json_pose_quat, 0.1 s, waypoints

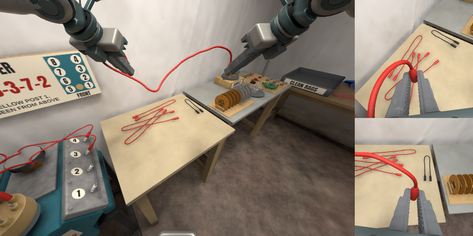R 587 -195 422, 60 27 -75, 41 -91 -1, 14. L 605 186 413, 65 -14 -75, -21 -98 1, 14. Base. Head 0 40. Camera 139 0 573, 76 0 -65, 0 -100 0
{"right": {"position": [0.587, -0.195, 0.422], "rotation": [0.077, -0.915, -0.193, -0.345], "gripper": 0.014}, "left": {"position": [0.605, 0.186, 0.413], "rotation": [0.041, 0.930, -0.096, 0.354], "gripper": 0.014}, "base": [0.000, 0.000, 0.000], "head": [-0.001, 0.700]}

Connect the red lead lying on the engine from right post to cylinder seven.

{"right": {"position": [0.597, -0.203, 0.430], "rotation": [0.068, -0.909, -0.163, -0.376], "gripper": 0.000}, "left": {"position": [0.599, 0.207, 0.431], "rotation": [0.064, 0.912, -0.157, 0.374], "gripper": 0.000}, "head": [0.007, 0.689]}
